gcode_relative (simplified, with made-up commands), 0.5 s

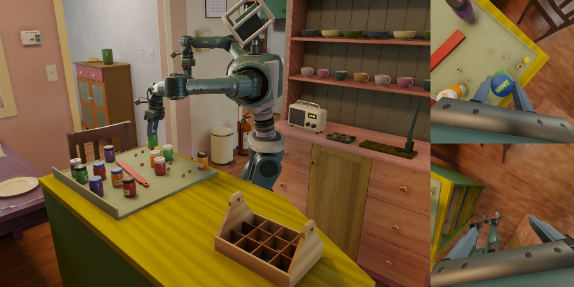R 400 -310 302, 0 0 -100, 0 -100 0, 110. L 506 113 123, 21 -5 -98, -23 -97 0, 43. Base. Camera 54 1612 624, 9 -93 -34, -100 -10 -1

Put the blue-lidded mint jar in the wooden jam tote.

T2 G91 G1 X-31.5 Y101.7 Z39.8 A-0.2 B-0.1 C-1.7 S32.9
